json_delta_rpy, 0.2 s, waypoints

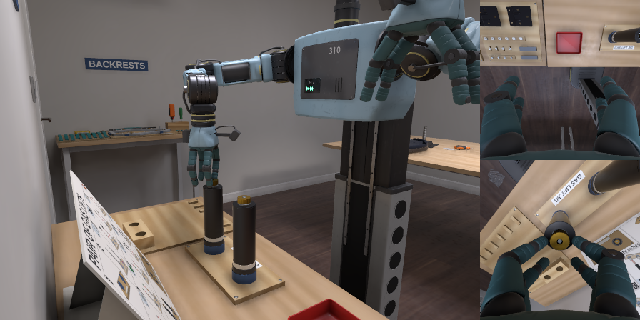R 435 -84 200, -1 0 -100, 65 76 -1, 34, tips 18 -25 131, 19 25 131, -19 25 131, -19 -25 131. L 321 372 412, 0 0 -100, 0 -100 0, 112, tips 19 66 131, 19 -66 131, -19 -66 131, -19 66 131. Base. Camera 758 632 416, -50 -84 -21, -86 51 0

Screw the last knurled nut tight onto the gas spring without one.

{"right": {"position": {"x": 4.2, "y": 12.0, "z": 0.5}, "rotation": {"roll": 0.5, "pitch": -0.1, "yaw": 40.0}, "thumb": {"thumb_x": 0.0, "thumb_y": -0.6, "thumb_z": -0.2}, "index": {"index_x": 0.0, "index_y": -0.2, "index_z": 0.3}, "middle": {"middle_x": 0.0, "middle_y": -0.3, "middle_z": -0.1}, "ring": {"ring_x": 0.0, "ring_y": -0.1, "ring_z": -0.1}}, "left": {"position": {"x": 0.0, "y": -0.3, "z": 0.1}, "rotation": {"roll": 0.1, "pitch": 0.0, "yaw": 0.0}}, "base": {"forward": 0.3, "left": -0.5, "turn_left": 0.0}}
